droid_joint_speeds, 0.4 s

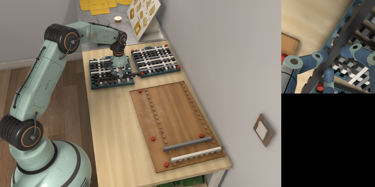R joints 91 49 75 8 57 -48, -25 -613 86, -1 0 -100, 69 -73 -1, 26, tips 0 -9 147, 23 15 146, -23 15 146. Torso joints 291. Base. Camera -702 254 1073, 37 -59 -72, -85 -53 0

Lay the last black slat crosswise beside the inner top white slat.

[-0.29, 0.21, -0.41, 0.00, 0.16, 0.33, 0.92, 0.000, 0.000, 0.000, 0.000, 0.000, 0.000, 0.000, 0.000, 0.000, 0.000, 0.000, 0.000, 0.000]
